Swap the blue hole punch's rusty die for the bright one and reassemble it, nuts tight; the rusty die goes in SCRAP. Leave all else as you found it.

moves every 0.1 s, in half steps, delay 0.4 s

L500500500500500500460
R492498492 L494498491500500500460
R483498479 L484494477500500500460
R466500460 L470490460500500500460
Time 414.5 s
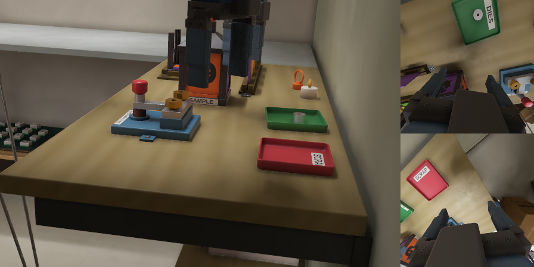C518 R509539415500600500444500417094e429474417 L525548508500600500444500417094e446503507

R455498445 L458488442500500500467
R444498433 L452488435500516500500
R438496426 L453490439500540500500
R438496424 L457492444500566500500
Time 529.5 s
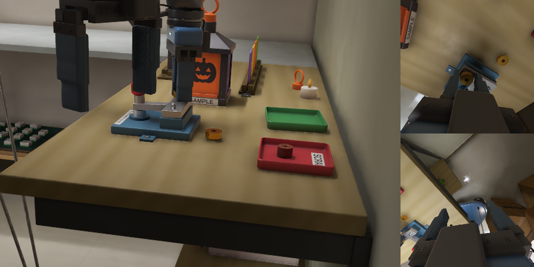C518 R479538377500600500444500417094e404494402 L495561478500600500532500405037e421508506

L500500500500392498500
L500498500500392500500
L500498500500390500500
L500500500500390500500
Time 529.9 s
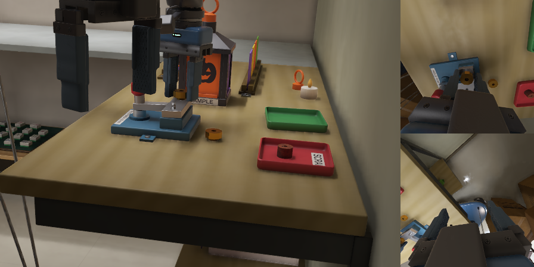C518 R479538377500600500444500417094e404494402 L495561478500600500592500461037e421508506

L498500500500400500500
L500500500500438500500
L500500500
hold
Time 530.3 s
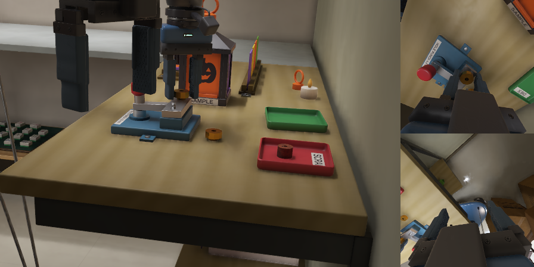C518 R479538377500600500444500417094e404494402 L495561478500600500591500542037e420508506

L500498500500500500489
hold
L500500500
hold
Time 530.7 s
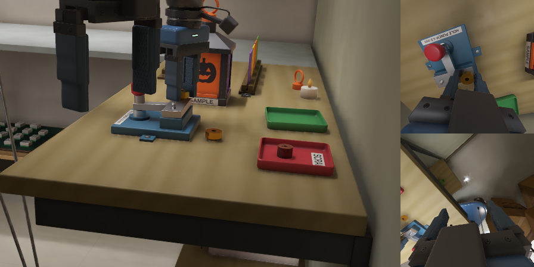C518 R479538377500600500444500417094e404494402 L495561478500600500560500580037e420508506

hold
L498500500500500500496
hold
hold
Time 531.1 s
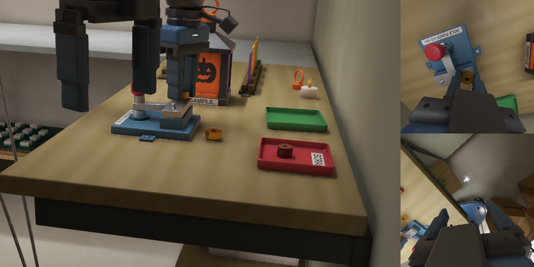C518 R479538377500600500444500417094e404494402 L495561478500600500560500580029e420508506

L500500500500548500500
L500500500500594500500
L500500500500606500500
L500500500500608500500
L500500500500608500500
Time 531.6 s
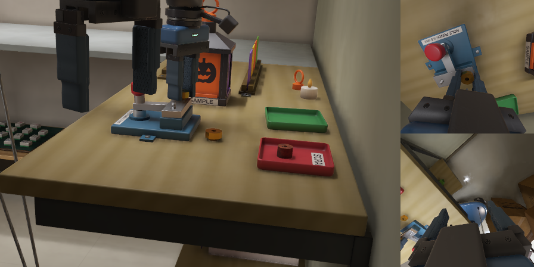C518 R479538377500600500444500417094e404494402 L495561478500600500564500576029e420508507

L500500502500608500500
L500500502500608500500
L500500502500610500500
L502500500500610500500
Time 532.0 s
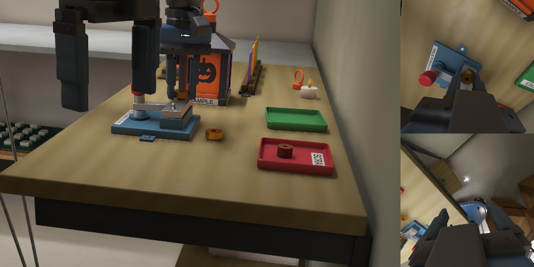C518 R479538377500600500444500417094e404494402 L494561477500600500600500505029e420508506

L502500500500608500500
L502500500500608500500
L502500500500608500500
L502500500500608500500
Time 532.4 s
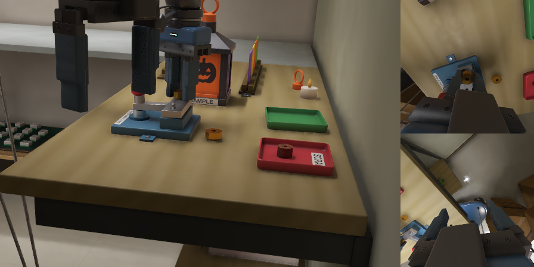C518 R479538377500600500444500417094e404494402 L494561477500600500570500429029e420508507

L502500500500610500500
L502500500500610500500
L502500500500608500500
L502500498500608500500
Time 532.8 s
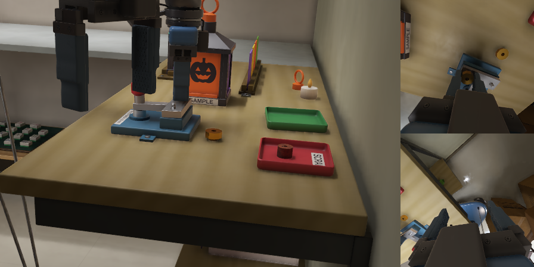C518 R479538378500600500444500417094e404494402 L494561478500600500495500400029e420508507

L502500498500608500500
L502500498500608500500
L502500498500610500500
L502500498500610500500
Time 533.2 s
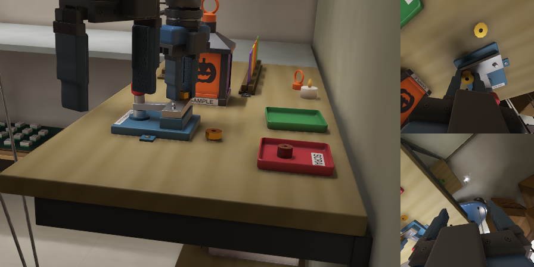C518 R479538378500600500444500417094e404494402 L494561478500600500422500437029e420508507

L500500498500608500500
L500500498500608500500
L500500498500610500500
L500500498500610500500
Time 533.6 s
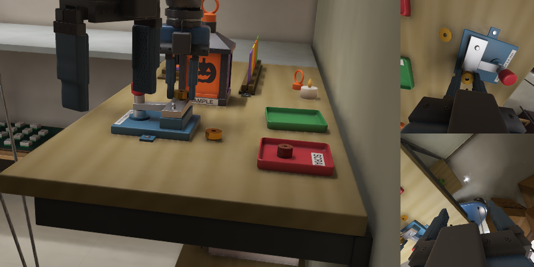C518 R479538378500600500444500417094e404494402 L494561478500600500401500516029e420508507

L500500498500602500510
L500500498500562500508
L500500498500520500500
hold
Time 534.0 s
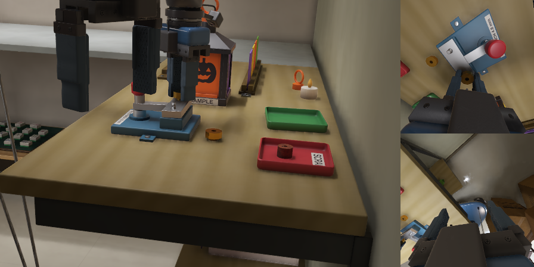C518 R479538377500600500444500417094e404494402 L495561478500600500446500584029e420508507

hold
hold
L498500500500492500500
L498500502500454500500
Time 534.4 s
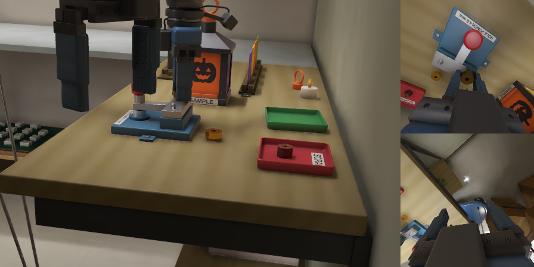C518 R479538377500600500444500417094e404494402 L495561478500600500481500598037e420508506

L500500502500412500500
L500500500500394500500
L500500500500392500500
L500498500500392500500
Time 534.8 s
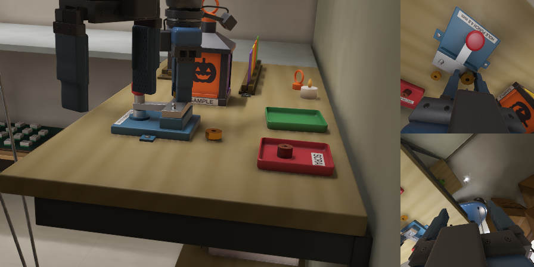C518 R479538377500600500444500417094e404494402 L494561477500600500474500596037e420508506

L500498500500392500500
L500500500500392500500
L500500500500390500500
L500500500500390500500
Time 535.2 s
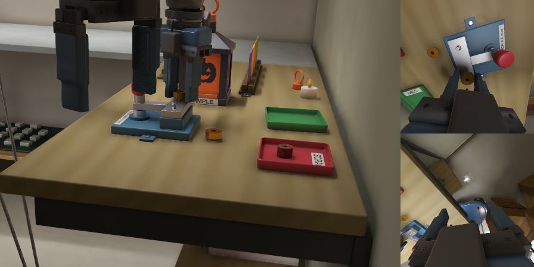C518 R479538377500600500444500417094e404494402 L495561478500600500413500549037e420508507

L500500500500392500500
L498498500500392500500
L498498500500392500500
L500500500500392500500
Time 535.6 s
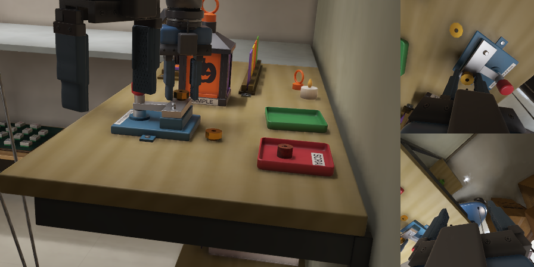C518 R479538377500600500444500417094e404494402 L495561478500600500406500467037e420508507

L500500500498392500500
L500500500498390500500
L500500500500390500500
L500500500500392500500
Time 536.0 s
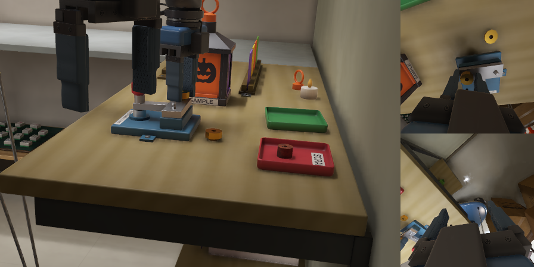C518 R479538377500600500444500417094e404494402 L494561478500600500461501408037e420508507

L500498500500392500500
L500498500500392500500
L500500500500392500500
L500500500500390500500
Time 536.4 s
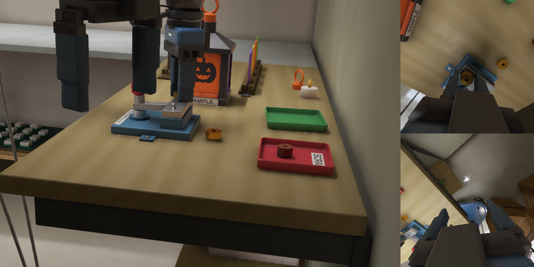C518 R479538377500600500444500417094e404494402 L495561478500600500542500409037e420508507

L500500500500390500500
L498498500500392500500
L498498500500392500500
L500500500500392500500
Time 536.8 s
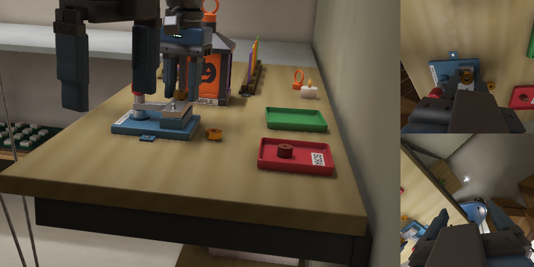C518 R479538377500600500444500417094e404494402 L495561478500600500596500471037e420508506

L500500500500398500500
L500500500500438500500
L500500500500480500500
hold
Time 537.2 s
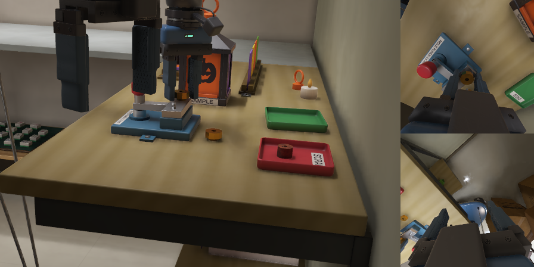C518 R479538377500600500444500417094e404494402 L494561478500600500586500551037e420508507

L500498500500500500486
hold
hold
hold
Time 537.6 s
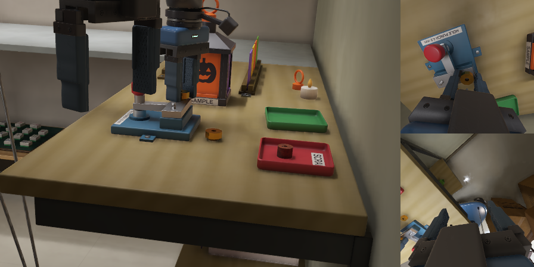C518 R479538377500600500444500417094e404494402 L495561478500600500560500580037e420508506

L500500500
hold
L500500500500500500492
hold
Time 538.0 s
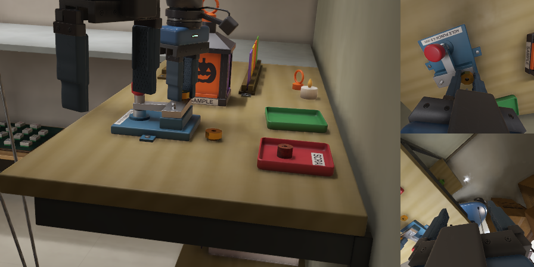C518 R479538377500600500444500417094e404494402 L495561478500600500560500580029e420508506

hold
L500500500500546500500
L500500500500594500500
L500500500500608500500
L500500500500608500500
L500500500500608500500
L500500500498608500500
L500500500498610500500
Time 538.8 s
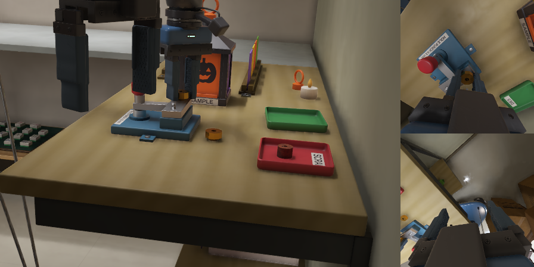C518 R479538377500600500444500417094e404494402 L494561478500600500589500545029e420508506

L500500500500610500500
L500500500498608500500
L502500500498608500500
L502500500500610500500
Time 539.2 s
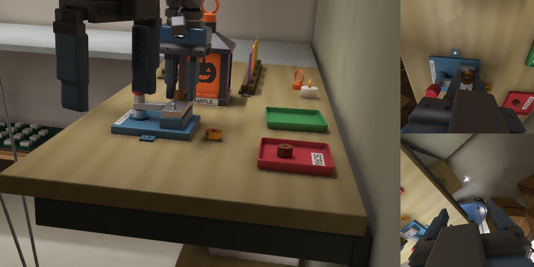C518 R479538377500600500444500417094e404494402 L494561478500600500593500464029e420508506

L502500500498608500500
L502500500498608500500
L502500500500608500500
L502500500500608500500
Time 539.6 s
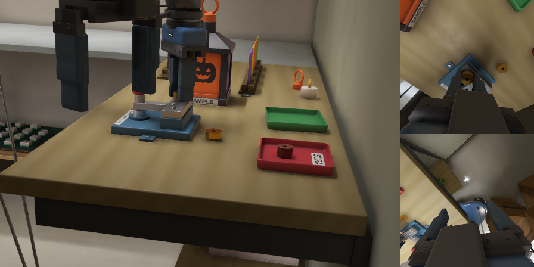C518 R479538377500600500444500417094e404494402 L494561478500600500535500406029e420508507

L502500500498610500500
L502500500500610500500
L502500498500608500500
L502500498500608500500
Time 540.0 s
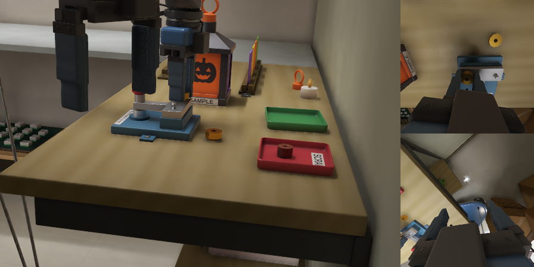C518 R479538377500600500444500417094e404494402 L494561478500600500455500411029e420508507

L502500498500608500500
L500500498500608500500
L500500498500610500500
L500500498500610500500
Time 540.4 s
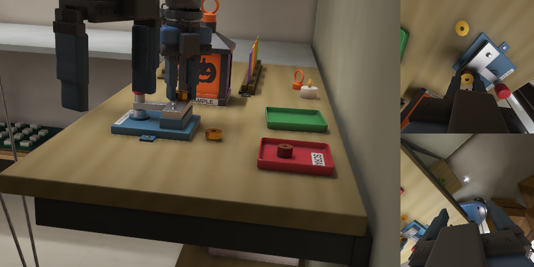C518 R479538378500600500444500417094e404494402 L494561478500600500403500474029e420508507

L500500498500608500500
L500500498500608500500
L500500498500602500510
L500500498500562500508
